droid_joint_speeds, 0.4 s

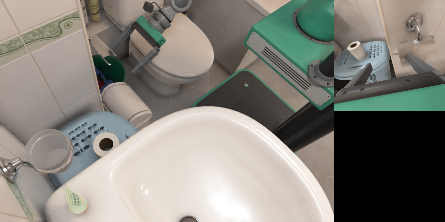R joints -30 49 29 81 -49 -12 124, 411 489 667, 1 85 -52, 100 0 1, 110. Torso joints 423. Camera -53 802 1364, 28 -38 -88, -64 -76 12

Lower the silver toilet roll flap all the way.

[0.17, -0.28, 0.08, 0.28, -0.09, 0.06, -0.17, 0.00, 0.000]
